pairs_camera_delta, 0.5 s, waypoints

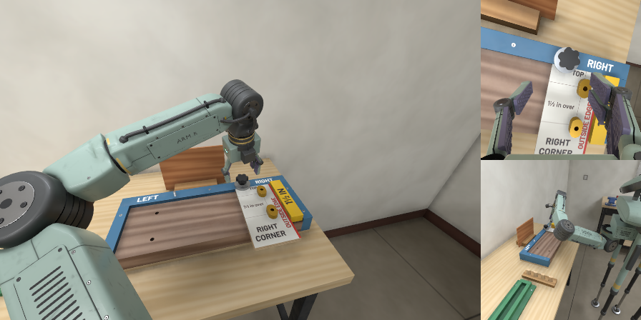R 4 38 573, 1 63 77, 89 -35 28, 80. Base. Camera 493, 0 -86 -52

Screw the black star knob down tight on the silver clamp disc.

position x=-1 y=+0 z=-17 rotation rx=+4.5 ry=+0.3 rz=-0.4 | base forward=+0 left=+0 turn_left=+0.0
